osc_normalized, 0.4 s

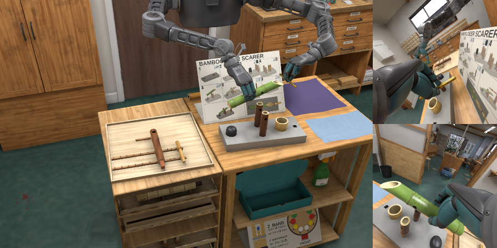R 680 59 964, 1 29 -96, 97 23 8, 29, tips 14 25 124, 20 69 125, 3 69 125, -12 69 121. L 548 276 949, 10 -37 -92, -32 87 -38, 5, tips 15 -37 124, 24 -56 125, 6 -57 126, -10 -43 56. Base. Camera 1985 -346 1786, -81 9 -58, 12 99 -2

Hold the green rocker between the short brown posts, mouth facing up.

[0.010, 0.074, -0.271, 0.016, 0.031, -0.173, 0.70, 0.000, 0.000, 0.000, 0.000, 0.000, 0.000, 0.000, 0.000, 0.000, 0.000, 0.000, 0.000, -0.094, -0.549, -0.146, -0.181, -0.050, -0.226, 1.00, 0.006, 0.000, 0.000, 0.000, 0.000, 0.000, 0.000, 0.000, 0.000, 0.000, 0.000, 0.000, 0.000, 0.000, 0.000]
